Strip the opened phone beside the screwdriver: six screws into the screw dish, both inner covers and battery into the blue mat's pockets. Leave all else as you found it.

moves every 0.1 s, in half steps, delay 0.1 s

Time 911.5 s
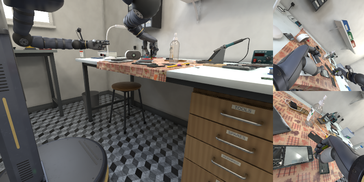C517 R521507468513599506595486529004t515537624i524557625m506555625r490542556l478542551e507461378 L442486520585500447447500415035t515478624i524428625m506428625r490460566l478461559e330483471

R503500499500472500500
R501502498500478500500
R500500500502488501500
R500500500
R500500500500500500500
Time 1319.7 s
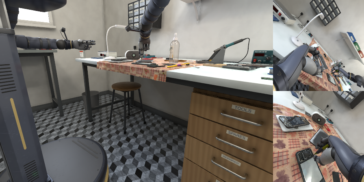C517 R507508495498598517507483598023t515528624i523566625m506566625r490540566l479539560e523442388 L414486527594500467467500406035t515478624i524428625m506428625r490460566l478461559e316483455

R500520500497578501500
R498520499500582500500
R498520499498584499500e451560554
R497520501497584501500e447550571
R499520502497584501500e440544578
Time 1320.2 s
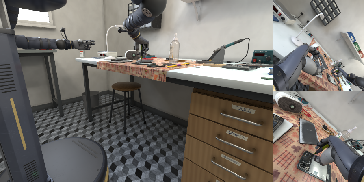C517 R507508495510598515570483569023t515528624i523566625m506566625r490540566l479539560e513460394 L414486527594500467467500406035t515478624i524428625m506428625r490460566l478461559e316483456

R497520501497578501500e439534573
R498520499497562501500
R499518497497542501500
R500518496497520501500
hold
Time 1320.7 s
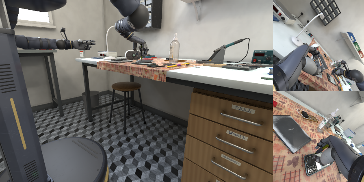C517 R506508495516598507597483516023t515528624i523566625m506566625r490540566l479539560e500467411 L414486528594500467467500406035t515478624i524428625m506428625r490460566l478461559e316483455

R501520498496502502500
hold
hold
R502518497497500501500
hold
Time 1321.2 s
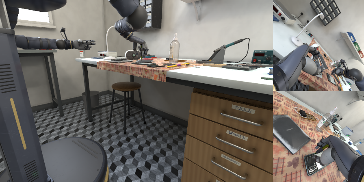C517 R506508495516599506598483513023t515528624i523566625m506566625r490540566l479539560e499467412 L414486528594500467467500406035t515478624i524428625m506428625r490460566l478461559e316483455

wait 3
Rt500504500i500496500m500496500
hold
Ri500495500m500496500
Rt500503500i500495500m500496500
Rt500503500i500495500m500496500
Rt500503500i500495500m500496500
